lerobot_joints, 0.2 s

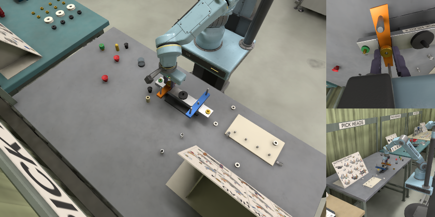R joints -46 36 -54 109 18 63 137, 522 59 89, 0 -1 -100, -1 100 -1, 24. Torso joints 480. Base. Camera 950 380 775, -40 -31 -86, -63 77 1
{"j1.pos": -45.8, "j2.pos": 35.8, "j3.pos": -54.1, "j4.pos": 109.3, "j5.pos": 18.4, "j6.pos": 63.0, "j7.pos": 137.0, "grip.pos": 34, "t1.pos": 480.2, "forward.pos": 0.0, "left.pos": 0.0, "turn_left.pos": 0.0}

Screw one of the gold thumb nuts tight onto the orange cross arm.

{"j1.pos": -49.3, "j2.pos": 38.1, "j3.pos": -59.7, "j4.pos": 109.9, "j5.pos": 21.4, "j6.pos": 65.3, "j7.pos": 149.9, "grip.pos": 0, "t1.pos": 480.3, "forward.pos": 0.0, "left.pos": 0.0, "turn_left.pos": 0.0}
